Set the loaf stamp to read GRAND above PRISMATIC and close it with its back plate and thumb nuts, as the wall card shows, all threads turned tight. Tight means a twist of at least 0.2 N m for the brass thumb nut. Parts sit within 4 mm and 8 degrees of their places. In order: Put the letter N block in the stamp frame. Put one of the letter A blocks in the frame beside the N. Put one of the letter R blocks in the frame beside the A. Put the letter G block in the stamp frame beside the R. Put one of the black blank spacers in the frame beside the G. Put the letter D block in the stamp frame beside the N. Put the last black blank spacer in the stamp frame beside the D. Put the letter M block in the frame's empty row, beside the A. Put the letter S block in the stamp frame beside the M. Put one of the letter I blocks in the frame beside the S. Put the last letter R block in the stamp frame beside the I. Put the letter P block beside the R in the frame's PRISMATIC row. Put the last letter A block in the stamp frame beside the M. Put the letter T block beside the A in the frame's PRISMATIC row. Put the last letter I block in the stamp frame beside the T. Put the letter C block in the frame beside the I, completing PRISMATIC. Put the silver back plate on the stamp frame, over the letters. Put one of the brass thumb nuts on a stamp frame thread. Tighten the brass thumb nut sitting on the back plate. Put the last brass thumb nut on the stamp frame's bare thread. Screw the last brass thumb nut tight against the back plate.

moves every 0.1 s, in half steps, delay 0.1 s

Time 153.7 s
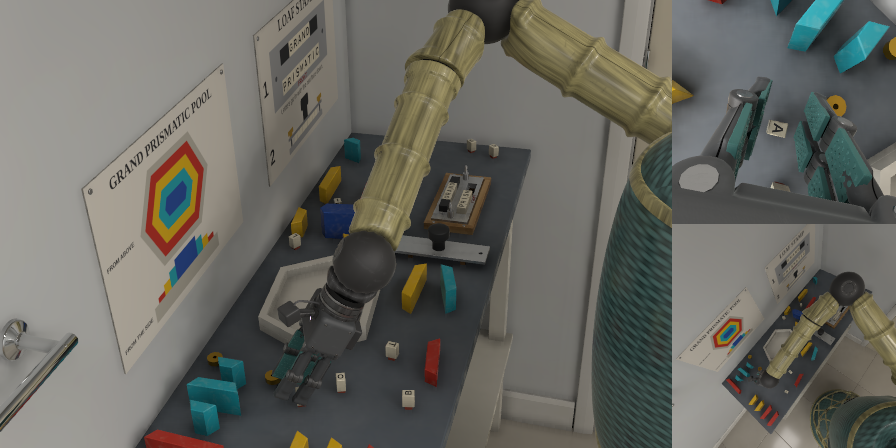C532 R470725499451587494488501599034e551617594

hold
hold
hold
R500500500
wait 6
R501492502
R503480503500502500500
R508452512500512500500e520470504
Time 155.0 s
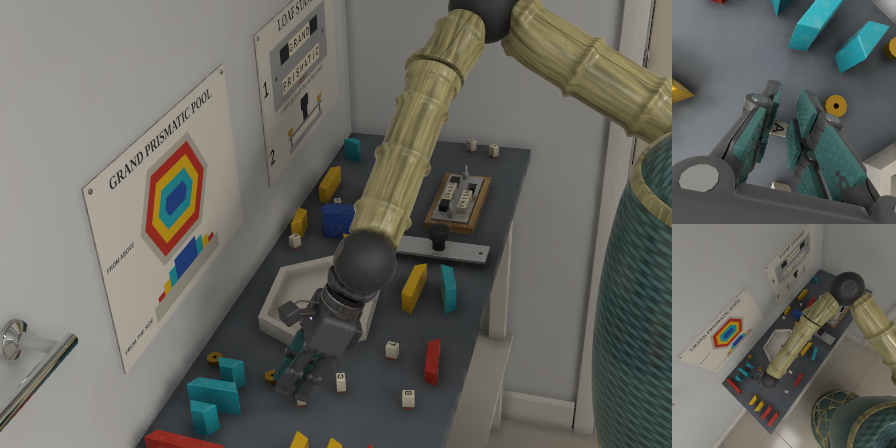C532 R470724499451587494488501599017e552616594

R515428527500528500500e532452504
R530424553500552500500e540436494
R544436575500576500500e542432490
R549460590502590499500e534440484
R554482596502596499500e523452478
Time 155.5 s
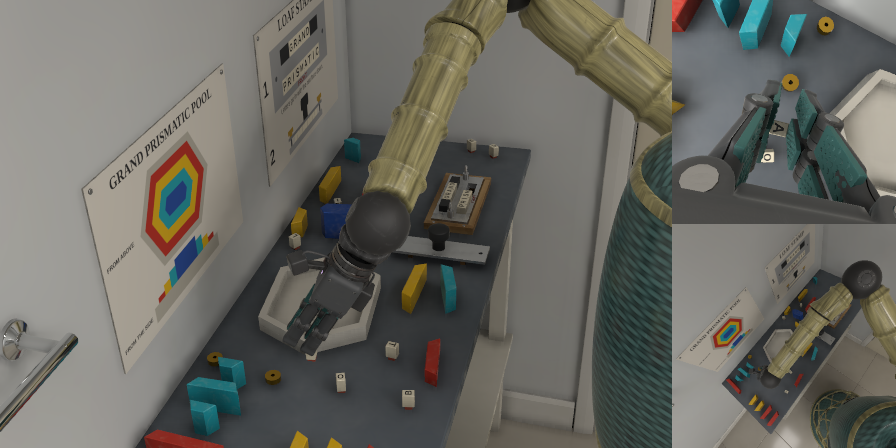C532 R477708510452587511526502597017e561603594

R555496598502600499500e517464480
R558498598503600497500e514474485
R558500598503600497500e513482494
R558500598502600499500e515488505
R559500595502600499500e517492517
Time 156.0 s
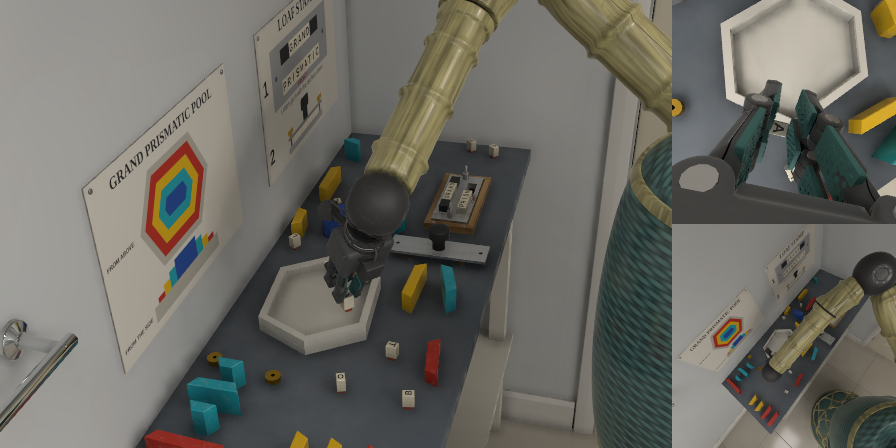C532 R492706536481587545592501539017e567594592

R559500595500600497500e524496527
R559500595500600497500e530500535
R557500596502600499500e538504544
R559500595502600499500e545506551
R557500593500598497500e553506558
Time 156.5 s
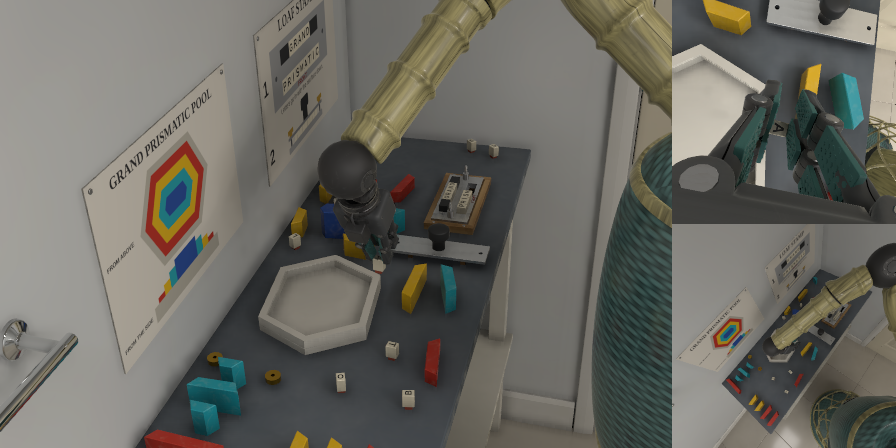C532 R507706562525587541586499449017e575593601

R557500593500598497500e562506563
R557500593502600499500e572508565
R556500592500600500500e583508565
R555500590500598500500e592506563
R553500592500596500500e598506561
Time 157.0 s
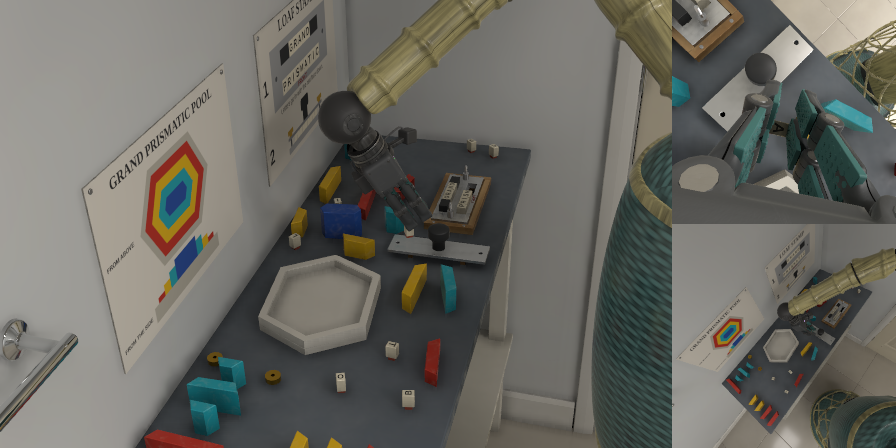C532 R523706587549587504510499400017e593595618

R553500592500596500500e607506556
R553498592500596500500e614506549
R552498590500596500500e619506542
R552500590500596500500e622506534
R550502591500596500500e626504526
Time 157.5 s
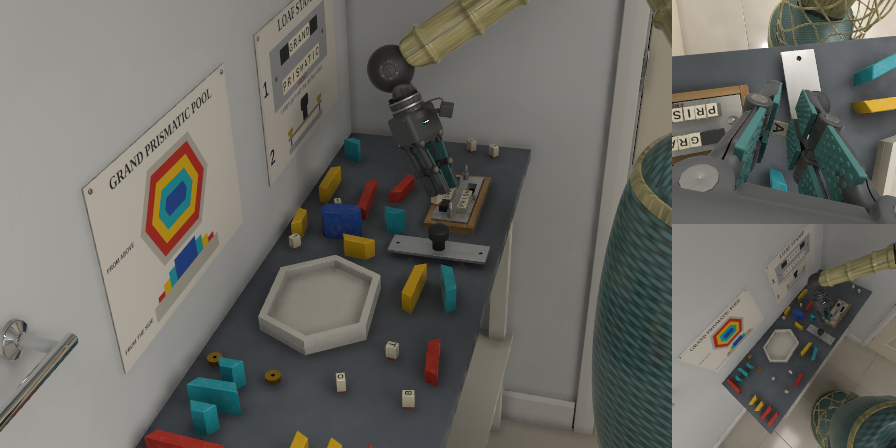C532 R537706612533586462426499432017e623596632

R550508591500596500500e622506519
R549518590500594500500e615506511
R544534578502582499500e593510507
R534544561502564499500
R519536537503538500500
